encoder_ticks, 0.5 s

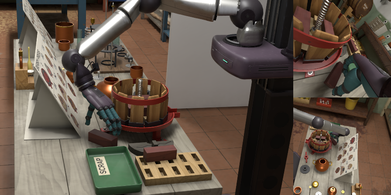R joints 19 86 49 55 -25 76 -129, 579 89 65, 5 5 -100, -77 64 -1, 66, tips 14 -6 124, 20 32 78, 4 118 123, -13 114 119, -30 108 100. Torso joints 773. Base. Camera 832 1543 799, -25 -89 -39, -97 24 6
2270,3032,2609,2673,1760,2916,582,66,14,-6,124,20,32,78,4,118,123,-13,114,119,-30,108,100,773,0,0,2048

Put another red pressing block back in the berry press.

2271,3038,2608,2670,1758,2910,577,66,14,-5,124,20,32,79,4,118,123,-13,114,119,-30,108,100,773,0,0,2048
